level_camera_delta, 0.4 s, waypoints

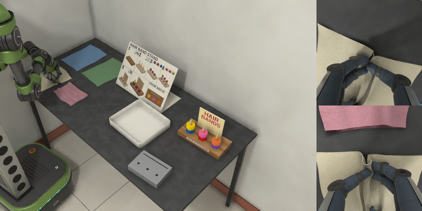R -703 1419 1751, -4 100 -3, -70 -5 -72, 0, tips 0 -4 141, 12 9 144, -12 10 145. L -790 1419 1849, -2 100 -4, 58 4 82, 0, tips 0 3 140, 12 -9 144, -12 -9 144. Base. Camera 2214, 0 69 73, 100 0 0

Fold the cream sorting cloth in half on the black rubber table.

R502490500501501498500t500511495i500488495m500488495 L501491502502500499500t500490495i500511496m500511496 B500500500
